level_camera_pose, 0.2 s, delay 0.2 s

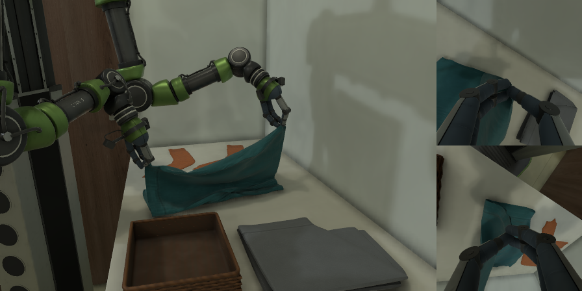R -219 309 881, 9 92 37, -70 -21 68, 0, tips 0 -2 140, 12 2 143, -12 5 144. L 198 232 1024, 40 92 2, 54 -22 -81, 0, tips 0 4 141, 12 -8 144, -12 -8 144. Base. Camera 469, -1 28 96, 100 3 0
R445577470509592537430479568000t500500500i500500500m500500500 L550558506540592502554478419000t500500500i500500500m500500500 B500500500

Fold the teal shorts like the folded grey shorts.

R447574464510592539437476574000t500512493i500490495m500487493 L552553497542590505555478419000t500484491i500514494m500514494
